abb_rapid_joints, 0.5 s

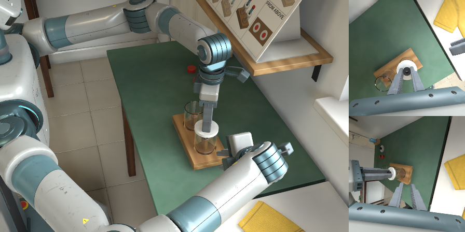R joints 103 68 -93 91 -44 80 -158, 580 -344 944, 0 71 -71, 1 -71 -71, 26. L joints 105 -10 -87 64 103 -96 50, 592 -185 928, 0 0 -100, -43 -90 0, 25. Torso joints 521. Base. Camera 251 -992 1720, 21 72 -66, 96 -27 1
T_ROB_R: MoveAbsJ [103.0,67.8,-93.3,90.6,-43.9,80.4,-157.9], vmax, fine, tool0;
T_ROB_R: g_MoveTo 25.8;
T_ROB_L: MoveAbsJ [105.1,-10.1,-87.5,64.1,103.3,-96.1,50.0], vmax, fine, tool0;
T_ROB_L: g_MoveTo 24.6;
Set_torso [520.8];
Set_base [0.0,0.0,0.0];

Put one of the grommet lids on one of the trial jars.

T_ROB_R: MoveAbsJ [102.9,67.8,-93.3,90.5,-43.9,80.4,-158.0], vmax, fine, tool0;
T_ROB_L: MoveAbsJ [104.2,-9.9,-87.8,64.7,102.7,-95.5,50.2], vmax, fine, tool0;
T_ROB_L: g_MoveTo 0.9;
